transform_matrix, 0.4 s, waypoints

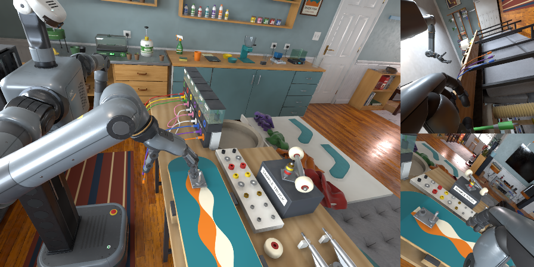R 444 -421 1174, 0 0 -100, 100 0 0, 96, tips 17 -13 122, 29 106 123, 6 107 125, -18 107 121. L 287 363 786, 95 -22 -23, 12 91 -39, 7, tips 17 -30 107, 25 -63 108, 6 -44 75, -13 -40 67. Base. Camera 393 -826 1570, 24 79 -56, 97 -21 12
right matrix: -0.001 1.000 -0.002 0.444 1.000 0.001 -0.005 -0.421 -0.005 -0.003 -1.000 1.174; gripper: 0.096; thumb: 0.017 -0.013 0.122; index: 0.029 0.106 0.123; middle: 0.006 0.107 0.125; ring: -0.018 0.107 0.121
left matrix: -0.295 0.118 0.948 0.287 -0.343 0.913 -0.220 0.363 -0.892 -0.390 -0.229 0.786; gripper: 0.007; thumb: 0.017 -0.030 0.107; index: 0.025 -0.063 0.108; middle: 0.006 -0.044 0.075; ring: -0.013 -0.040 0.067
base: 0.000 0.000 0.000

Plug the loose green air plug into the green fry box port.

right matrix: 0.001 1.000 -0.004 0.444 1.000 -0.001 -0.004 -0.421 -0.004 -0.004 -1.000 1.174
left matrix: -0.275 0.113 0.955 0.349 -0.340 0.918 -0.206 0.356 -0.899 -0.381 -0.214 0.748; gripper: 0.013; thumb: 0.017 -0.026 0.107; index: 0.025 -0.067 0.108
